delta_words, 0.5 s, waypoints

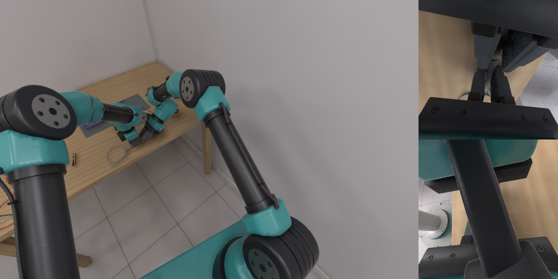R -321 672 576, -64 56 -53, -64 1 77, 14. L -361 682 544, 2 100 2, 63 0 -77, 13. Camera 696, 0 77 64, 100 0 0

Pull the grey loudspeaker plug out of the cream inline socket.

R right 2 away 2 tipaway 0 close 14 L left 23 up 1 near 19 tipaway 0 close 12
